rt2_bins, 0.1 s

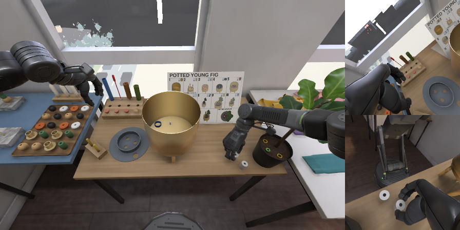R 428 -280 45, -7 -27 -96, -63 75 -17, 29, tips 15 25 125, 24 69 125, 6 69 125, -10 40 66, -22 39 60. L 490 322 323, -1 0 -100, -100 1 1, 46, tips 15 -17 124, 24 -77 126, 7 -77 126, -10 -40 66, -22 -39 59. Base. Head 3 46. Camera 85 5 685, 67 4 -74, 5 -100 0

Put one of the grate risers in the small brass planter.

0 128 128 125 128 128 128 200 128 129 127 128 128 128 128 128 128 128 128 128 128 128 128 128 128 128 128 128 128 135 128 128 128 128 128 128 128 128 128 128 128 128 128 128 128 128 128 128 128 128
